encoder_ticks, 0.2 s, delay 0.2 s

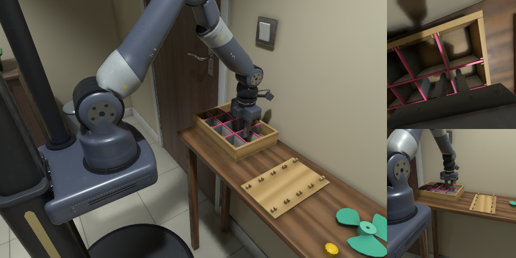R joints 6 51 88 0 42 -5, 522 -44 47, 0 0 -100, -1 -100 0, 24. Torso joints 552. Base. Camera -13 -619 590, 41 72 -56, 86 -51 -3
2111,2623,3045,2051,2526,1988,24,552,0,0,2048

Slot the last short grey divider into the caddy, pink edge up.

2111,2519,3067,2051,2607,1988,24,552,0,0,2048
